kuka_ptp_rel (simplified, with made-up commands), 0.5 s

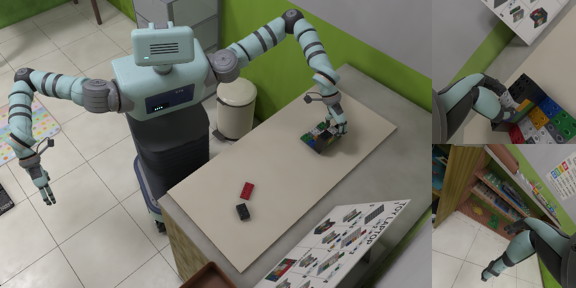R joints -56 50 66 134 107 -63 11, 263 -499 823, 0 1 -100, 100 0 0, 81, tips 13 -10 103, 18 89 104, 3 90 105. L joints 96 123 -83 114 -109 56 -159, 487 496 906, 2 -1 -100, -97 -25 -2, 25, tips 11 -21 104, 19 -58 105, 6 -58 105. Torso joints 111. Base. Camera 1048 -216 1892, -55 24 -80, 41 91 0

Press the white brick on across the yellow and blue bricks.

R: PTP_REL {A1 -0.09, A2 0.17, A3 0.22, A4 0.15, A5 -0.04, A6 -0.02, A7 0.35}
L: PTP_REL {A1 -0.55, A2 -0.40, A3 -0.57, A4 -0.27, A5 -0.15, A6 -1.25, A7 0.68}
L: GRIP(10.6)
L: SET_thumb({thumb_x -0.5, thumb_y 7.2, thumb_z 5.4})
L: SET_index({index_x 1.3, index_y -4.0, index_z 2.3})
L: SET_middle({middle_x -0.2, middle_y -4.1, middle_z 2.3})
